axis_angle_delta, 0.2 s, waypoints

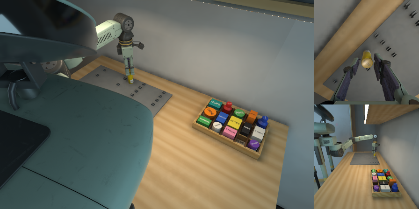R 753 177 98, 0 0 -100, -84 -55 0, 40. Base. Camera 27 -252 677, 66 24 -71, 35 -94 0

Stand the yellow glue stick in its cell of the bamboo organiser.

position: 0.0 0.0 -1.3; rotation: -0.10 -0.09 -0.99 0.5; gripper: 2.0
base: 0.0 0.0 0.0
